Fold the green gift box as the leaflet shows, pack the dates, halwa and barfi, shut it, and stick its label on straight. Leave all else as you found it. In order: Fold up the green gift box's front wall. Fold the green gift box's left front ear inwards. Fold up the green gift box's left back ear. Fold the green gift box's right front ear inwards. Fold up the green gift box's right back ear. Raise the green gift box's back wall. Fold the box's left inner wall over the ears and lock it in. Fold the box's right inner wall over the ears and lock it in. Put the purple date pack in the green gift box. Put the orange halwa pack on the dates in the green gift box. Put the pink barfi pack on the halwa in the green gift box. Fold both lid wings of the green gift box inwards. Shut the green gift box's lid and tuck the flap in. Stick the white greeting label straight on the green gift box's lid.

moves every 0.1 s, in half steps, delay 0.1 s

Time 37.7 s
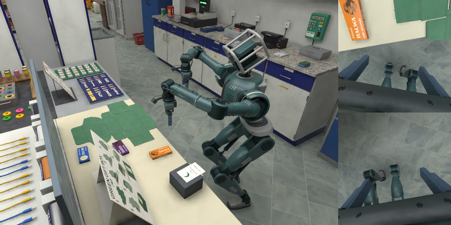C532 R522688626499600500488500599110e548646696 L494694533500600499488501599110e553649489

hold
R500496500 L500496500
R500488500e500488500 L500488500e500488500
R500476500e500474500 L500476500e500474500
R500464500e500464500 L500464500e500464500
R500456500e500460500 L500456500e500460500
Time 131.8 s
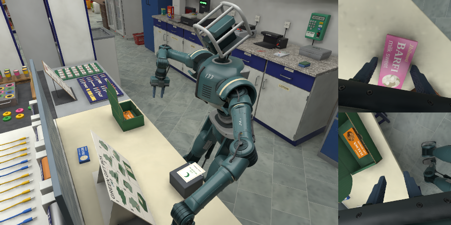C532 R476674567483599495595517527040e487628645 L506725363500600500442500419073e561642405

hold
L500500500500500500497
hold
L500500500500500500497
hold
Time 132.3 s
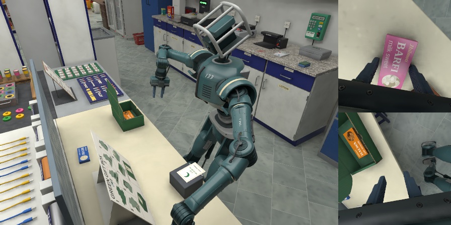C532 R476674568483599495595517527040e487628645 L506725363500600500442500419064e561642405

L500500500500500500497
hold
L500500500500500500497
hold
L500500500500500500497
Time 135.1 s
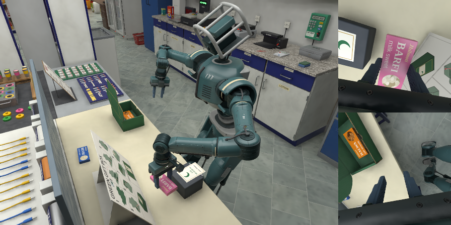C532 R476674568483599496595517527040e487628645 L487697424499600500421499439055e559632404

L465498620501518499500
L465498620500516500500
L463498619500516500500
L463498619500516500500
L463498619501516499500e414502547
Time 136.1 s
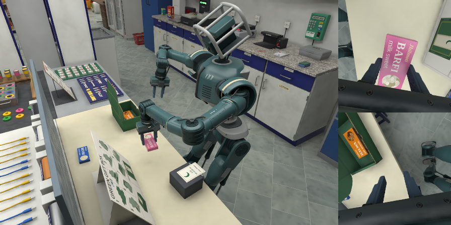C532 R476674568483599496595517527040e487628645 L468696490501600500406500466055e513635431

L466498610501516501500
L480498568
hold
hold
hold
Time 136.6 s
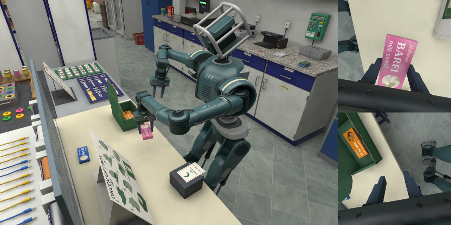C532 R476674567483599496595517527040e487628645 L463696505500600500404500473055e505636444

L500498500
B500498501
B500495502
L500500500 B500491503
B499488504
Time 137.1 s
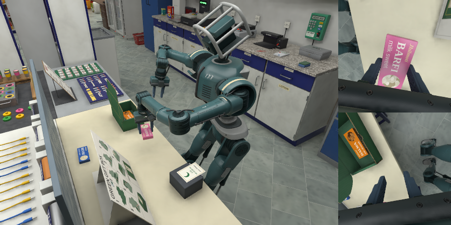C532 R475674569483599495595517527040e485628647 L463696506500600500404500473055e505636445

B499485505
B499482507
B500479508
B500476509
B499473509
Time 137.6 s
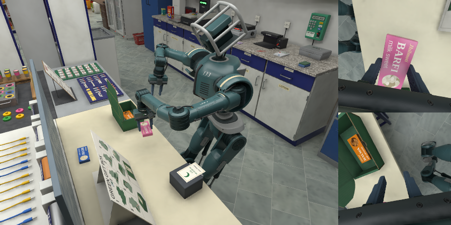C532 R472674577484599495594517530040e480628654 L461696514500600500405500470055e505636454

B499471510
B499469512
B499467513
B499466513
B499464513
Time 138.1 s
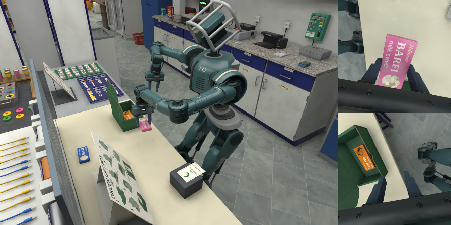C532 R466674589484599494592517534040e471628667 L458696526500600500406500466055e505636468

B499463513
B499462514
B499462514
B498462514
B498462514
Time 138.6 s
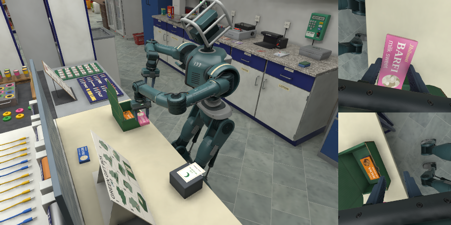C532 R458674604484599493591517539040e459628682 L454696540500600500408500461055e503636485

B499462514
B499463513
B499464513
B499465513
B499467512
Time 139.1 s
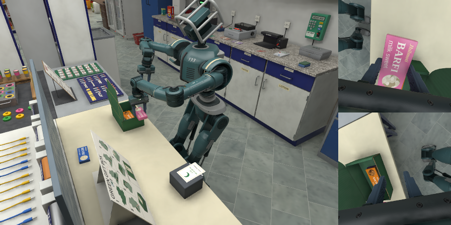C532 R450674618485599493588517544040e446628696 L449696554500600500410500456055e501636501

B499469511
B499471511
B499474510
B500477509
B500479508
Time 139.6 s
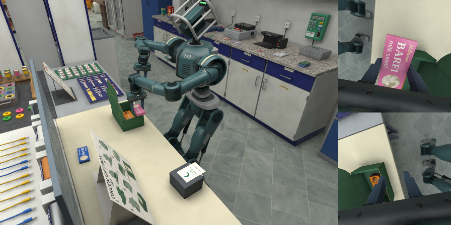C532 R443674628485599492587517547040e436628706 L444696564500600500412500453055e499636513

B499482507
B499485505
B499488504
B500492503
B500496502
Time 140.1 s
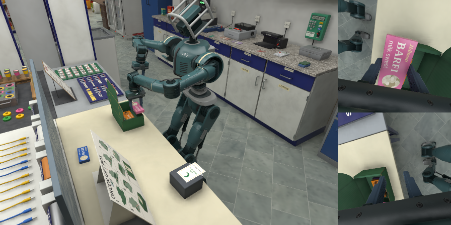C532 R439674633485599492586517549040e431628711 L442696569500600500413500451055e498636519

hold
hold
hold
hold
L473504521
L445510541500502500500
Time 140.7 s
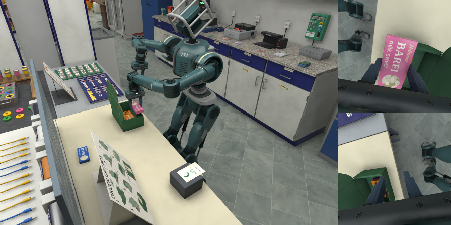C532 R439674633485599492586517549040e431628711 L441696569500600500413500451055e496636521

L436512550
L441516545500502500500
L458532531
L476550518
L489558506
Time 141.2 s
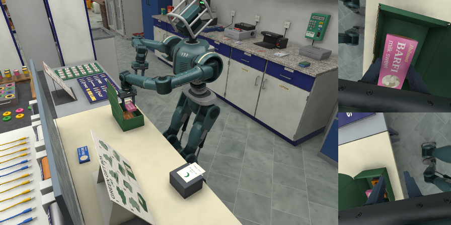C532 R439674633485599492586517549040e431628711 L427703580500600500412500452055e486640537

L497556503
L501546499
L500534500500500500511
L500518500
hold
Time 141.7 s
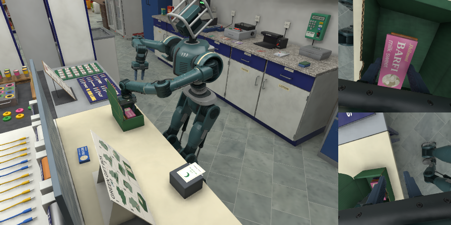C532 R439674633485599492586517549040e431628711 L426715581501600500412501452065e486646539

hold
hold
hold
R456492479496500490500 L500460500
R411482456490498479500 L501422499500500500497
R394480448487498476500 L503410492501502501500
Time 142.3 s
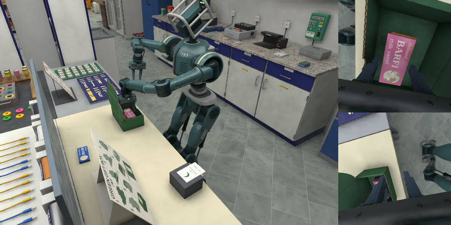C532 R430672628493599488586512549040e430629709 L426707581500600500412500452065e486641537

R394480448489498477500 L510416479504502501493
R395480446487496479500 L523424455508500503500
R398482446487496479500 L532434431511500506494
R405486451491498486500 L535436419514502508500
R414492454 L537438418516502507494
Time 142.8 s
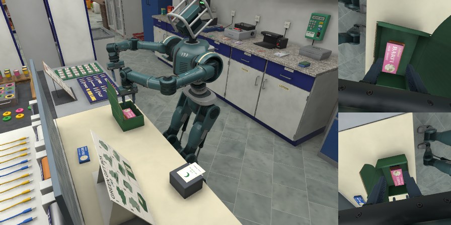C532 R402667614513597478586500550040e424630694 L433686567495600509412500453052e497633520

R418496455497500500500 L537438418516500507500
R426498458 L535438419513500507494
R453500473e494486455 L525442421513502507500
L511450426514502506500
L484466439
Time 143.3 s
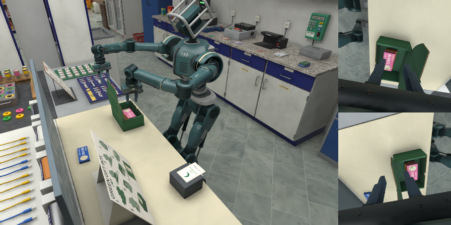C532 R387667606514596477586500550040e421628680 L440670545488597522411500454039e515629505

L459484451
L441494458500500500500
L438500463
L460502477
hold
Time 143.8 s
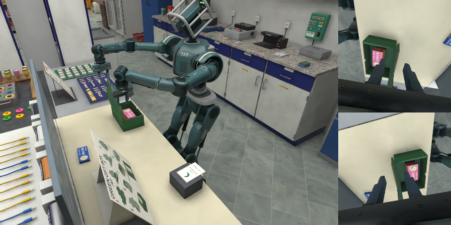C532 R387667606513596477586500550040e421628680 L427668534489596524411501454039e507628511

L499500499
hold
R499504499501500499497 L499504501500500500497
R500520494 L497522503
R501538487501500499497 L496542507500498500497
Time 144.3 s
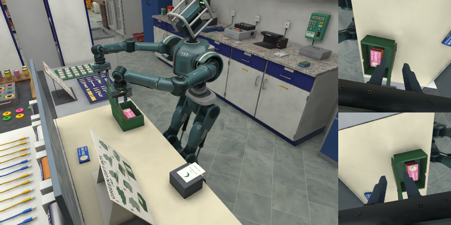C532 R387669606514597478586499550037e421628680 L427670534488597523411500454036e506628511

R501548484501500499500 L496550510500498497500
R501548484503502497496 L496550510500498497496
R504548484 L497550508501498499500
R503544486500500497500 L497546508501498499500
R501528493 L499528504
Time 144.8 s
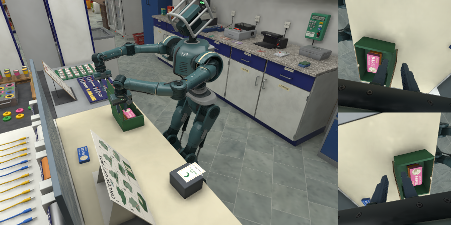C532 R388682601516597479587496550030e421634675 L426683537490597524412502452029e505635512

hold
hold
R500500500500500500470 L500498500500498500470
R500500500
L500500500
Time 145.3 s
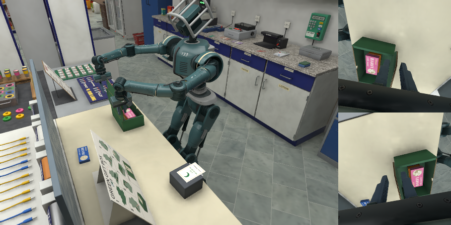C532 R388683601516596479587496550020e421634675 L426684537490597524413503451014e505635512

hold
hold
hold
hold
hold
R511500506503534500500 L509500508500468500500
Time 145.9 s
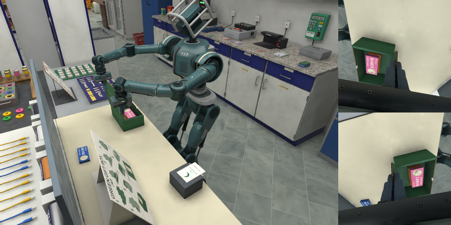C532 R388683601516596479587497550002e421634675 L426684537490597524413503451002e505635512

R524498510503566500500 L518500516500436497500
R531498508504574501500 L520500523500426497500
R531498503504574501500 L518500524500426497500
R531500497503574500500 L513500527499426496500
R531500494503574500500 L511500528499426499500
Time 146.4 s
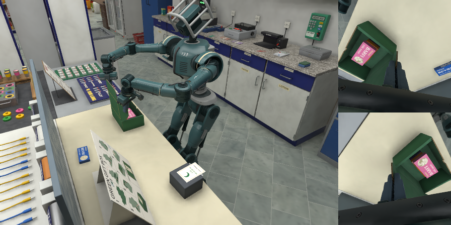C532 R395682603499597475599498486002e422634687 L431684543479597512461502408002e511634508

R534502491500574506500 L511504531496426504500
R537504491494574511500 L511506534496426510500
R537506489493572513500e499494496 L509508537496426513500
R531508486492572511500e496496482 L504508535497426511500
R527508482490568507500e494502469 L500510531501430510500
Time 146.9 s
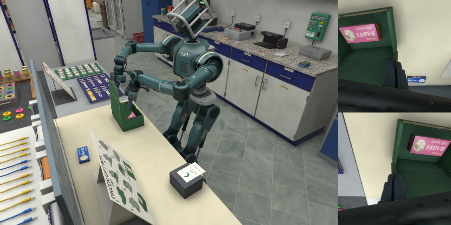C532 R405684600474594479567502425002e422633687 L433685552468594488529498404002e508634510

R524510484490562504500 L500512528503438508500
R523514491490542507500 L507516524503458511500
R521520501489522509500 L514522520501476513500
R523526508490508510500 L520530514499490513500
R523534511490502510500 L521536513497498511500
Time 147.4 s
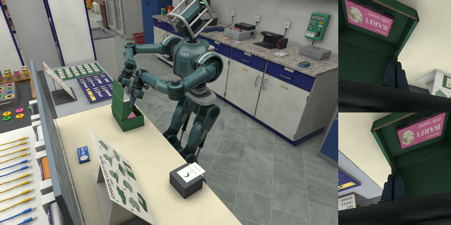C532 R410686598457588478538496408003e422636685 L435688558459588474560504420002e504637514

R523542514490500510500 L523544511496502513500e511518491
R521546513492498511500 L521548510496502513500
R516546510493498510500 L517548508496502513500
R511544508493498507500 L514546506497502511500
R506532506497498503500 L508534503500502503500
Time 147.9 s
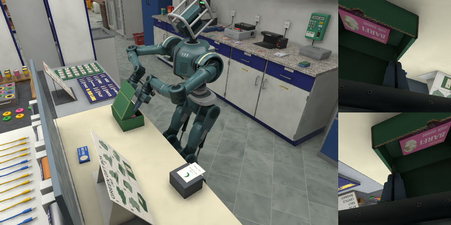C532 R416694601444577468540492409003e424643690 L440696561444576469557509418002e506642513

R500520503 L503522500501500496500
hold
R497512500
L499502499500500500500
hold
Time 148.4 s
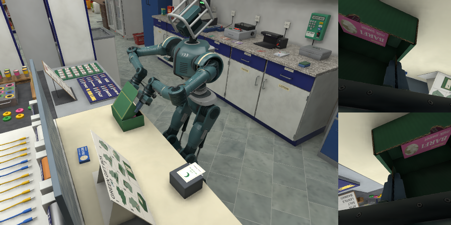C532 R416696601443576468540491409002e424644690 L441697561443575468557508418002e506643513

R497510500
hold
L497502500500500500512
hold
hold
hold
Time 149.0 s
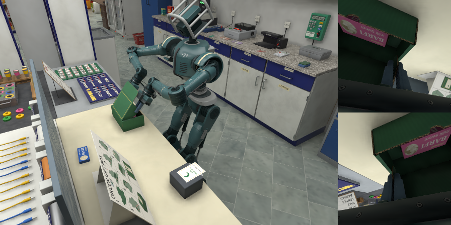C532 R416696601444576468540491409002e424644690 L440697561443575467557508418014e505643513

L500500500501500499500
L518496510504500496500
L540488523504500496500
L552480530
L552476527500500497540
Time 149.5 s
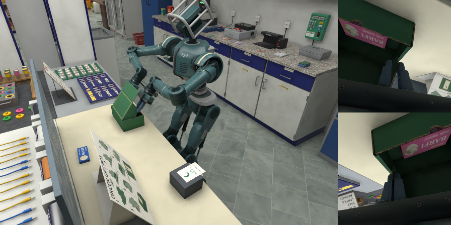C532 R416696601444576468540491409002e424644690 L446695564445577469558509419014e506643513

L551488489507502484540e530482473
L549506442518506467540
L547516425535508450540
L539516435552510439540
L525508455566508442540
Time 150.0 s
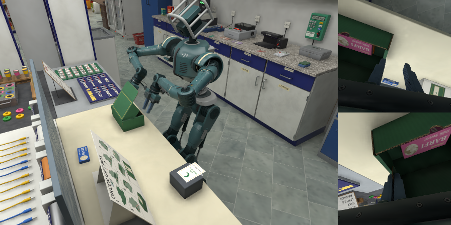C532 R416696601444576468540491409002e424644690 L460695555469594488556508417049e524639501

L515504473576504452539
L501498490586496464500
L490494499593486474500
L479492504590474488500
L469490509582464497500
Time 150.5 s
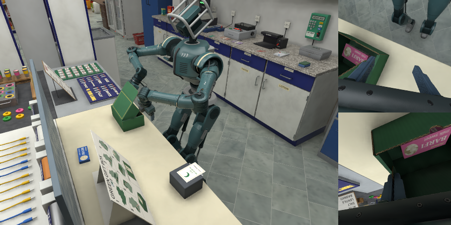C532 R416696601444576468540491409002e424644690 L461695550501580561567545440092e534649499

L459488510574452505500
L449488511568440511500
L442492510558426513500
L438492511547418513500
L458496506530440507500
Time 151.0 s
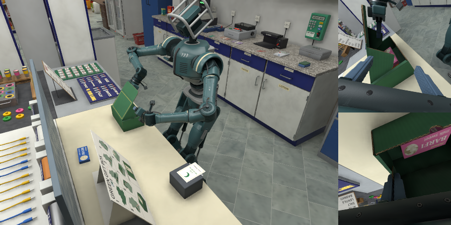C532 R416696601444576468540491409002e424644690 L448692553452528583572566519092e549664502

L484498501511476503500
hold
hold
hold
hold
hold
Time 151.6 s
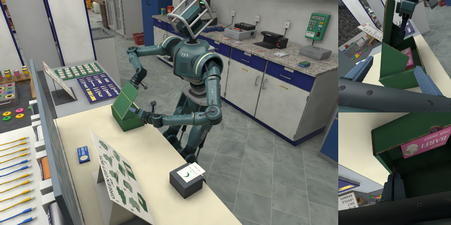C532 R416696601444576468540491409002e424644690 L445692554437520575565566538092e552666503

L499502501
hold
L499502501
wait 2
L484502516501500499497
L470504533503500494495
L465506541503500494500
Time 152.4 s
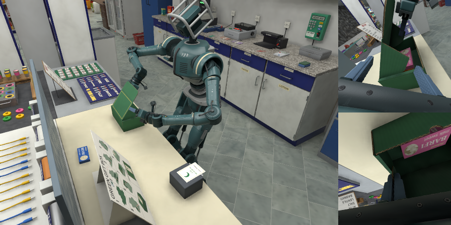C532 R416696601444576468540491409002e424644690 L442692557437519575566565538087e548667504

L468506538503498494500
L480504523
hold
hold
L500500500500500500480
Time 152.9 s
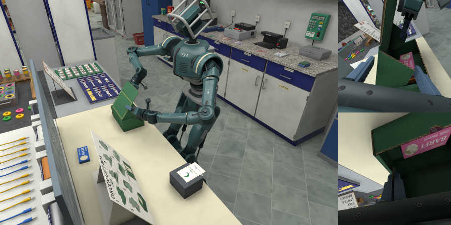C532 R416696601444576468540491409002e424644690 L437693563437520575568562540087e543668505

L500500500
hold
L499502499
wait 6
L497502497
hold
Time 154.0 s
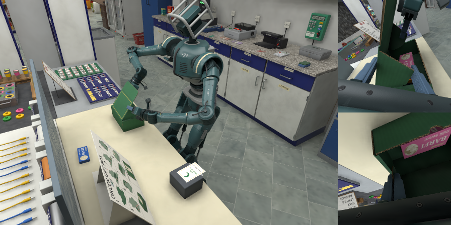C532 R416696601444576468540491409002e424644690 L437693563437520575568562540070e543668505

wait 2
R499502499500500500500
hold
L499502499
hold
R499500499500500500512
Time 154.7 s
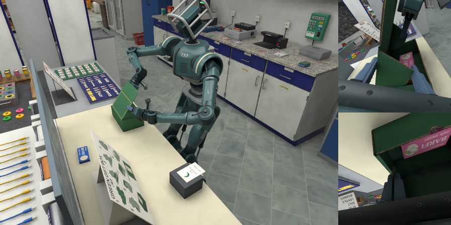C532 R416696601443576468540492409002e424644690 L437693563437520575568562539070e543668505

hold
hold
hold
R500500500
R516496510501500496500
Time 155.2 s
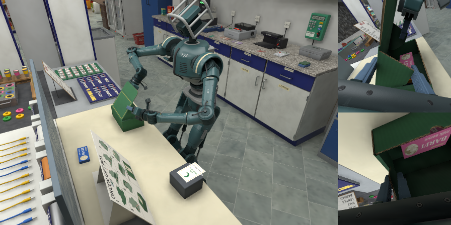C532 R416696601443576468540492409014e424644690 L437693563437520575568562539070e543668505

R538488524
R551478528
R552474530501500499503
R530460530514484494500
R500440528531464491500e501434533
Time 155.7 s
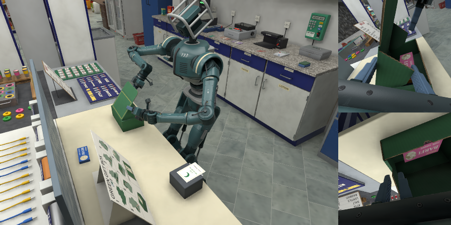C532 R427689609448579469544495411017e425641694 L437693563437520575568562539070e543668505

R483428528540452489500 L503506500499500501500
R479424527544450487507 L504510501496500507500
R482428516541446490500
R486434497537438491508 L501506501499498501500
R487442476533432496500 L500504500
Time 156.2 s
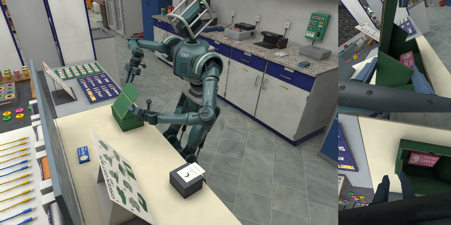C532 R422669613468593481582517446033e425625698 L437694563436519575565566538070e544670506

R489448460531428500507
R493454451528424503500
R496460445527424501507
R501472436523438503500e493470425
R508484424513454504507
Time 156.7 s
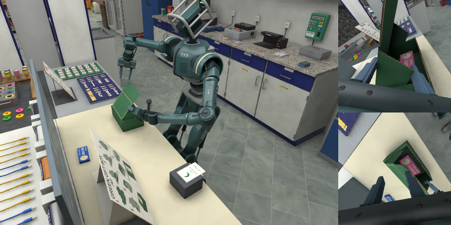C532 R421657600478597488596524513047e422617680 L437694563436519575565566538070e544670506

R515498414507466504500
R520506409507470504506
R520508407507470504500
R521508408504470504500
R515506436503480503500
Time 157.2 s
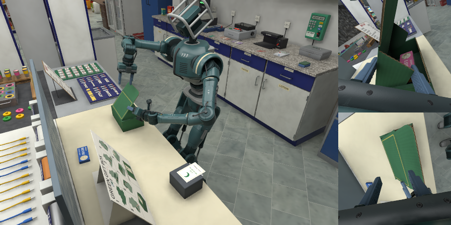C532 R426658575478597488586525544060e424615655 L437694563436520575565566538070e544669506

R506502475
hold
hold
hold
hold
R516524507
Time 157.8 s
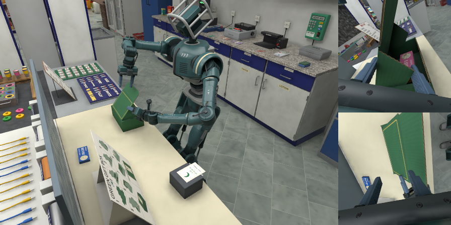C532 R427658572478597488585526546060e425615652 L437694563436519575565566538070e544670506

R533546513
R534548514
R527540513
R521544513
R516552510500500500503
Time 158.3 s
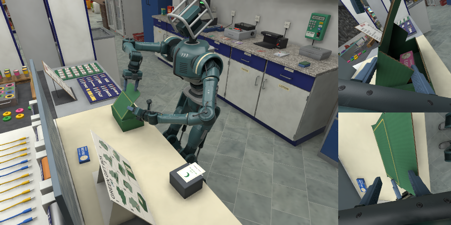C532 R434668575477597487585526546060e423620654 L438694563436519574564567538070e544670506

R506554503
R497556500500500500504
R487550493
R482544490
R476538487501500501500
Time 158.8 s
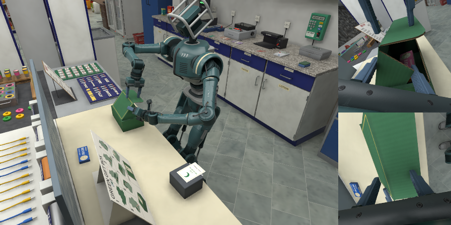C532 R435681575478597487585526546067e423627653 L438694563436519574565566538070e544670506

R472534486501500501491
R472528486
R475522486499500501480
R477514489
R483508492499502501483
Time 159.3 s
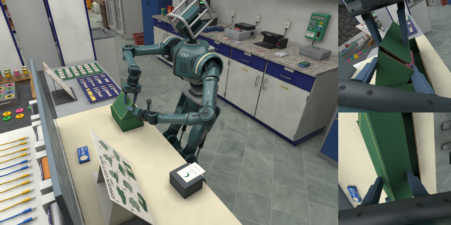C532 R429688572478597488585525547047e423630652 L437694563436520574565566539070e544670506

R490508496
R496508499500500500490 L504502501500502500515
hold
L500500500
hold
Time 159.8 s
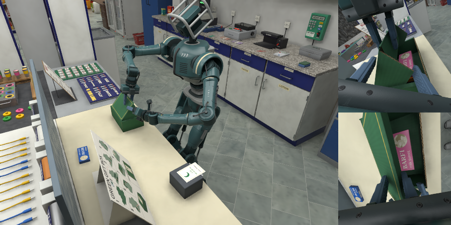C532 R427689571477596487585527546030e423630651 L438694563436519574565566538085e544670506

L499500499500500500508
hold
L501500496
L514496483
R499506501500500500500 L530492467
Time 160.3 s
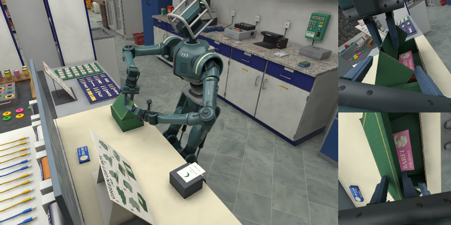C532 R427689571477596487585527546030e423630651 L438694562436519574565566538093e546669505

R504514504496500507500 L538488456
R508524506493500516500 L538488453
R510528507492500520500 L524492470
R510530507489502523500 L508498491
R508530506487500521500 L500500500
